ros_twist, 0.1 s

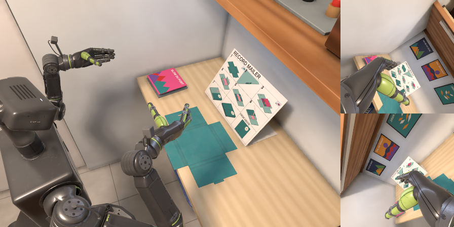R 428 -120 462, 44 90 1, 88 -43 -21, 96, tips 15 -12 123, 21 106 124, 4 106 125, -13 107 122, -28 104 102. L 386 322 393, 67 -75 -2, -73 -66 17, 96, tips 15 12 123, 21 -106 124, 4 -106 125, -13 -107 122, -28 -104 102. Base. Camera 138 -596 1062, 35 56 -75, 85 -53 -1

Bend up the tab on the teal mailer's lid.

right_twist: {linear: {x: 0.011, y: 0.028, z: -0.001}, angular: {x: -0.03, y: 0.01, z: 0.00}}
right_gripper: {position: 0.096}
right_thumb: {thumb_x: 0.000, thumb_y: 0.000, thumb_z: 0.000}
right_index: {index_x: 0.000, index_y: 0.000, index_z: 0.000}
right_middle: {middle_x: 0.000, middle_y: 0.000, middle_z: 0.000}
right_ring: {ring_x: 0.000, ring_y: 0.000, ring_z: 0.000}
right_little: {little_x: 0.000, little_y: 0.000, little_z: 0.000}
left_twist: {linear: {x: 0.010, y: 0.027, z: -0.010}, angular: {x: -0.03, y: 0.01, z: 0.00}}
left_gripper: {position: 0.096}
left_thumb: {thumb_x: 0.000, thumb_y: 0.000, thumb_z: 0.000}
left_index: {index_x: 0.000, index_y: 0.000, index_z: 0.000}
left_middle: {middle_x: 0.000, middle_y: 0.000, middle_z: 0.000}
left_ring: {ring_x: 0.000, ring_y: 0.000, ring_z: 0.000}
left_little: {little_x: 0.000, little_y: 0.000, little_z: 0.000}
cmd_vel: {linear: {x: 0.107, y: 0.173}, angular: {z: -0.47}}
